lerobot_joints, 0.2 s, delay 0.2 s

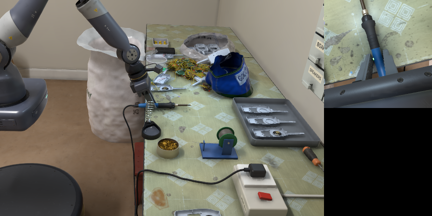R joints -9 48 94 -18 13 26, 581 72 16, 42 0 -91, -1 -100 0, 24. Torso joints 385. Camera 546 -1046 620, 6 87 -48, 100 -4 5
{"j1.pos": -9.5, "j2.pos": 48.3, "j3.pos": 94.3, "j4.pos": -17.6, "j5.pos": 13.2, "j6.pos": 26.3, "grip.pos": 22, "t1.pos": 384.9}

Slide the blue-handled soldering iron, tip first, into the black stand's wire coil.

{"j1.pos": -9.5, "j2.pos": 48.3, "j3.pos": 94.3, "j4.pos": -17.6, "j5.pos": 13.3, "j6.pos": 26.2, "grip.pos": 0, "t1.pos": 384.9}
